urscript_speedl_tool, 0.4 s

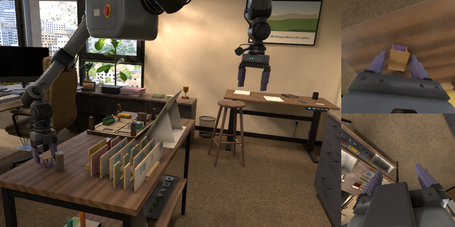R 332 142 1051, 0 100 0, 63 0 -78, 94. L -524 509 1078, 0 100 0, 65 0 76, 66. Base. Camera 544, 1 25 97, 100 -5 0

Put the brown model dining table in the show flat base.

speedl(in_tool([0.000, 0.000, 0.000, 0.00, 0.00, 0.00]), a=5) # right
rq_move(0) # right
speedl(in_tool([-0.001, 0.001, 0.010, 0.00, 0.00, 0.00]), a=5) # left
rq_move(185) # left
set_base([0.000, 0.000, 0.000])
